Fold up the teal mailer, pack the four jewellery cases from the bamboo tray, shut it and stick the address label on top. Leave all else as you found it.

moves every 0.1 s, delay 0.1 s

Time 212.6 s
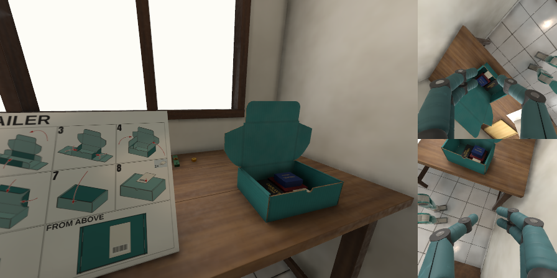C514 R632508279475583549579487561032t500475645i512524647m488524647e606480192 L593485313512597521452524415034t500526645i512475646m488475647e515447289 E546514

hold
R500499499
hold
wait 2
E493500
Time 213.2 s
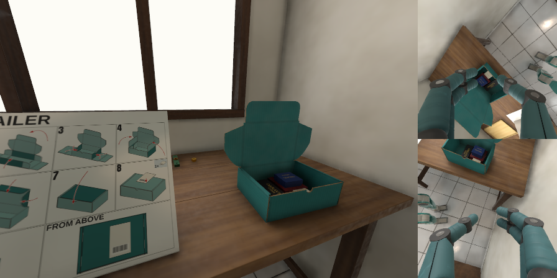C514 R632507279475583550579487560032t500475645i512524647m488524647e606480191 L593485313512597521453524415034t500526645i512475646m488475647e515447289 E546514

E470500
E437500
E404500
E380500
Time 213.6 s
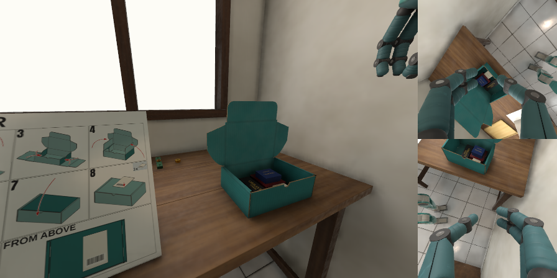C514 R623507299468583545568487572032t500475645i512524647m488524647e611480208 L579485327509597522466524409034t500526645i512475646m488475647e505447291 E537514

E371500
E377500
E398500
E433500
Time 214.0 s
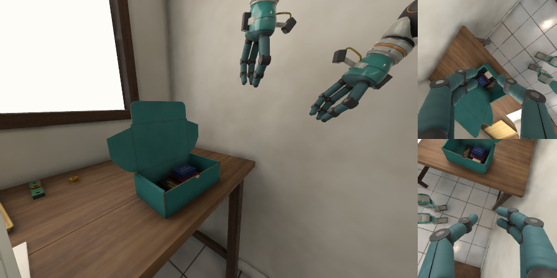C514 R570508353449583522522487597032t500475645i512524647m488524647e606480269 L519485354496597524518524405034t500526645i512475646m488475647e473447286 E506514

hold
hold
hold
hold
